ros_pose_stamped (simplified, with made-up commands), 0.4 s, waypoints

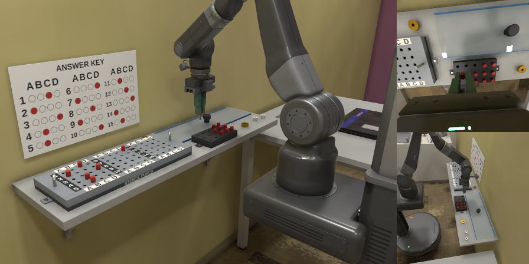R 516 -112 114, 0 -1 -100, -1 -100 1, 11. Base. Camera -270 814 498, 61 -71 -36, -76 -65 1
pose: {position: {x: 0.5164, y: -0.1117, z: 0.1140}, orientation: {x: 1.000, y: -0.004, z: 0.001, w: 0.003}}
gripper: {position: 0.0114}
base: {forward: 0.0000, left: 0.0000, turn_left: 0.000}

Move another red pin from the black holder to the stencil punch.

pose: {position: {x: 0.5340, y: 0.0349, z: 0.1202}, orientation: {x: 1.000, y: -0.004, z: 0.001, w: 0.002}}
gripper: {position: 0.0065}
